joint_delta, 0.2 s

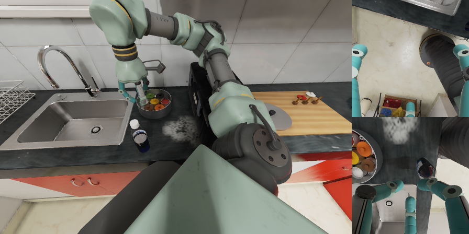R joints 107 47 -79 117 -118 133 99, 407 -218 266, 0 0 -100, -26 97 0, 28, tips 0 -22 147, 19 11 147, -19 11 146. L joints 136 23 -113 63 -103 136 -103, 522 195 435, 0 0 -100, 0 -100 0, 142, tips 0 82 147, 71 -41 147, -71 -41 147. Torso joints 352. Base. Head -48 48. Camera 82 -55 545, 44 -50 -74, -74 -67 1

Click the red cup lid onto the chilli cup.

R500500500500500500500501t500500500i500500500m500500500 B472472500
